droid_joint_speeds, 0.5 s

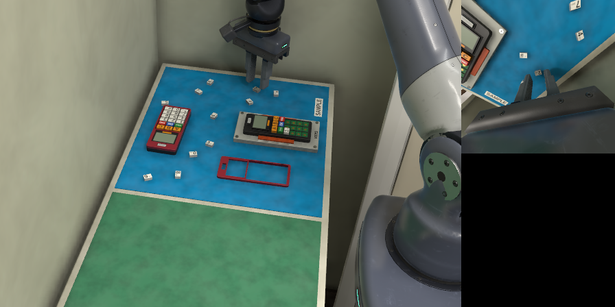R joints 53 56 69 0 55 68, 386 -438 31, 1 0 -100, 85 -52 1, 27. Torso joints 537. Base. Camera 318 643 772, 8 -74 -66, -99 -15 5

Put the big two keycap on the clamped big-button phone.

[0.00, 0.04, 0.00, 0.00, -0.05, 0.00, 0.82, 0.000, 0.000, 0.000, 0.000]
